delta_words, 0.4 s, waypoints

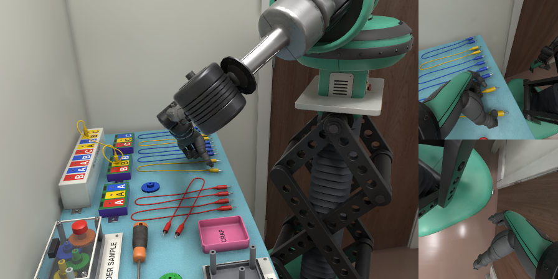R 457 869 1138, 64 73 -24, -63 68 37, 96, tips 15 -12 123, 21 106 124, 4 106 125, -13 107 122, -28 104 102. L -13 502 929, 48 87 -11, 14 -20 -97, 40, tips 15 -9 117, 15 -83 116, 6 -43 74, -10 -40 66, -21 -39 60. Base. Camera 1319, -1 42 91, 100 3 0

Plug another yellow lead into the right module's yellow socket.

R right 0t500500500i500500500m500500500r500500500 L right 1 down 10 away 9 tipaway 3 tipleft 1 close 11t501492490i501508492m500500500r500500500l500500500 B500500500
